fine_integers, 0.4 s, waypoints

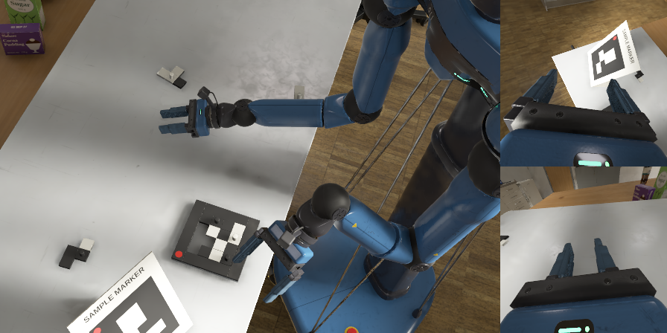R 517 -434 76, 89 -36 -27, -37 -93 1, 41. L 514 164 332, 74 20 -64, 26 -97 0, 94. Base. Camera 823 633 1662, -25 -46 -85, -93 37 8
51700,-43395,7566,22905,-4397,17353,4053,51376,16351,33160,-27292,-3600,-12706,9400,0,0,0

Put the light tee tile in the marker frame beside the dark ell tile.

44570,-57662,7559,26199,-1335,15527,4053,51379,16335,33162,-27287,-3604,-12705,9400,-9,9,1
